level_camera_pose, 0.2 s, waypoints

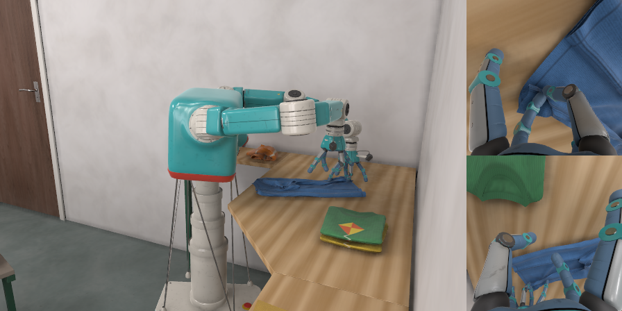R 341 417 1257, 0 100 -1, -48 0 88, 35, tips 0 -24 123, 96 0 108, 0 24 123, -93 0 111. L 477 540 1503, 0 100 -10, -1 -10 -100, 0, tips 0 6 121, 75 0 122, 0 -5 119, -75 0 122. Base. Camera 564, 0 28 96, 100 0 0
R585604564500600499452500588035t500500500i500500500m500500500r500500500 L619635626500600490499490400000t500500500i500500500m500500500r500500500 B500500500

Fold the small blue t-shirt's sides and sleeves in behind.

Ri500500501r497500498 L619633625t500479483m500527477r499500500
